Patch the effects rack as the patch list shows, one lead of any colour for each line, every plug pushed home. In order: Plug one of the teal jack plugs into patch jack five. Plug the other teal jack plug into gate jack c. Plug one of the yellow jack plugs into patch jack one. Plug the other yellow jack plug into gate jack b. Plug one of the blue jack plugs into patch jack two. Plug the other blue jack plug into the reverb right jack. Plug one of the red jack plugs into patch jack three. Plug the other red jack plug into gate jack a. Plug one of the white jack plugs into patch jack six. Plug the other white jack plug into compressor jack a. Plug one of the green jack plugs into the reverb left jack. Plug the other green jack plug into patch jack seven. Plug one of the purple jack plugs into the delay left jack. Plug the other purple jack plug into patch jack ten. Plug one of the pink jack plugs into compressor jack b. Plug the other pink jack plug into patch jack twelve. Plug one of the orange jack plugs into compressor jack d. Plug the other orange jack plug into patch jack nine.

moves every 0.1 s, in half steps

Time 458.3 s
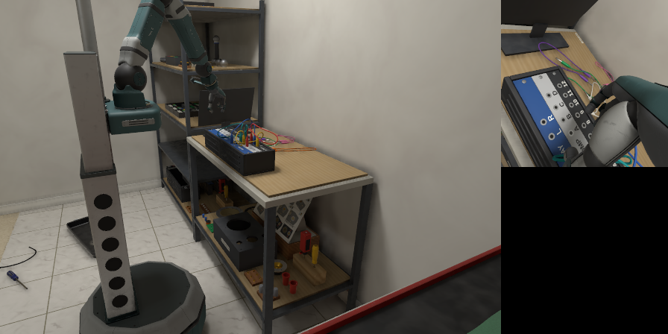C521 R463579661492600497566507575035t516513612i515582615m507544574e419455596

R577540582510514502500t501512494i501490492
R587538570508514502500t501509498i501490498
R595538563508514500500t501507500i501492500
R598540558508514500500t500502499i500497499m500500499
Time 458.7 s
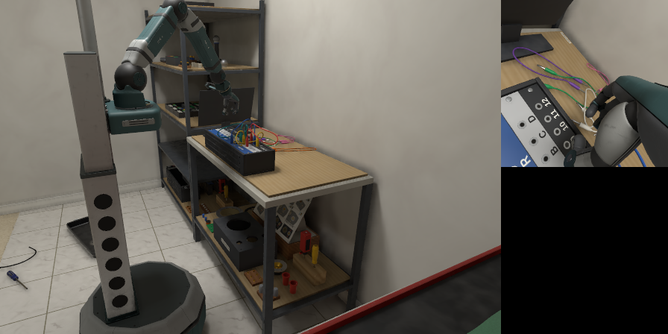C521 R480587677490599503572505569017t517525607i517570608m507544574e430467608

R600542556506514501500t500498500i501496500m500500501
R597548552506514501500t500500499i501496499m499500500
R595556545506512499500t501505498i502489497m500500498
R588566537504510499500t501504500i500499500m500500501
